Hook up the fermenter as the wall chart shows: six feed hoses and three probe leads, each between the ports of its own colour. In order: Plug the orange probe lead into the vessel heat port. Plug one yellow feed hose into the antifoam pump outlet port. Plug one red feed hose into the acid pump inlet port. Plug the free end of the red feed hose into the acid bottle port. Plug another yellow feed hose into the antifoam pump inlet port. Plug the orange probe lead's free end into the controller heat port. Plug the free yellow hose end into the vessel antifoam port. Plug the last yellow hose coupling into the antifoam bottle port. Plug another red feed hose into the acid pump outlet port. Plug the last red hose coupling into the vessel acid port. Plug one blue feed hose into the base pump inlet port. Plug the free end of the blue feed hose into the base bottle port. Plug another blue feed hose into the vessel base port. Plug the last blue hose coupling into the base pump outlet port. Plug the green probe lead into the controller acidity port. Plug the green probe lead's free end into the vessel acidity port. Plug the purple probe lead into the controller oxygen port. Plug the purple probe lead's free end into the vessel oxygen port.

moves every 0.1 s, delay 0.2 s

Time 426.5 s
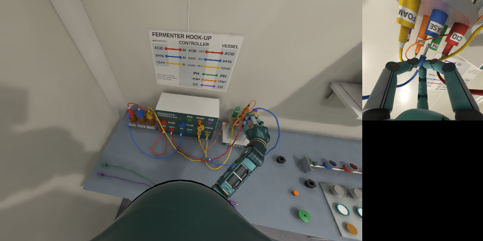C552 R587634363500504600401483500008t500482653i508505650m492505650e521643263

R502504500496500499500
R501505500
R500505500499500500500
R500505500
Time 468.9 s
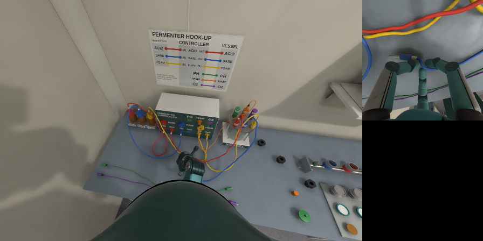C552 R505695315498600504539505408011t500486650i513507650m489507650e496647233

R500497500500488499500t500502500i497498499m501499500
R500496500500489499500t500503500i498499500m502499500
R501496500500489500500t500500501i501500501m499500501
R501497500499489500500t500499501i502501502m498501502
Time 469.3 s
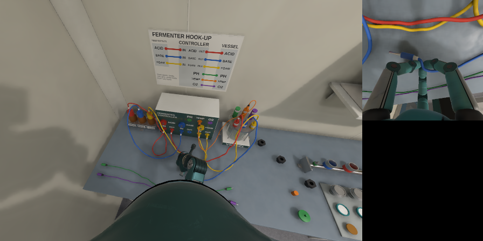C552 R505693315499600504556504417002t500489649i508505648m494504648e497647235

R500497500499489499500t500499501i502501502m497502502
R500496500500488499500t500499501i502501502
R500497499500488499500t500494502i506503503m492504503
R500497499500489499500t500493502i506503502
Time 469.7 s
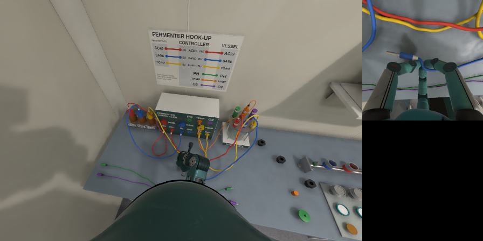C552 R505691315500600504570503428006t500488651i510506650m491505650e497648239

R501497500500489499500t500495501m494503502
R501496500500488499500
R500496500499488499500
R500497500499489500500
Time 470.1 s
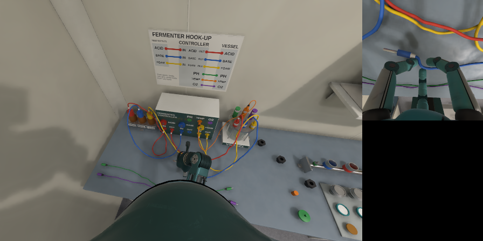C552 R506690315500600504580502440019t500481653i516509653m485509652e498648241

R500498500500489500500
R501498500500489499500
R500498500500488499500
R500499500500488499500
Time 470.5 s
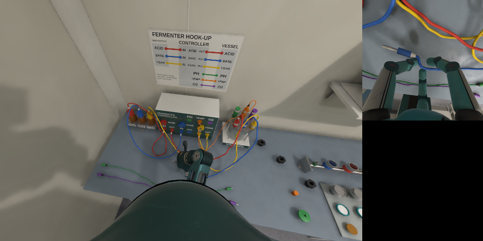C552 R506689315501600504590501457021t500481653i516509653m484509653e499648244

R500500500500489499500
R500500499499489499500
R501499500499488499500
R501499500500488499500
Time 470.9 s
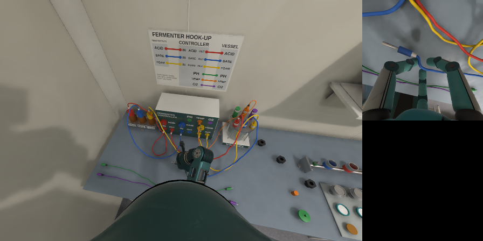C552 R506688315502600504596499473021t500481653i516509653m484509653e500648247

R500500500500489499500
R500501500500490499500
R500501500500493500500
R500500500500497500500
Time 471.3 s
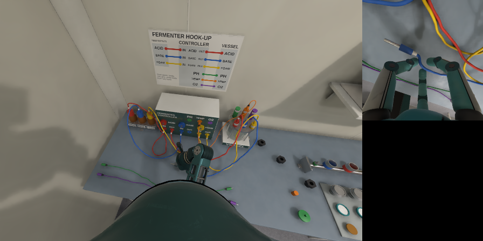C552 R506688315503600504599498489021t500481653i516509653m484509653e501647250

R500500500
hold
hold
hold
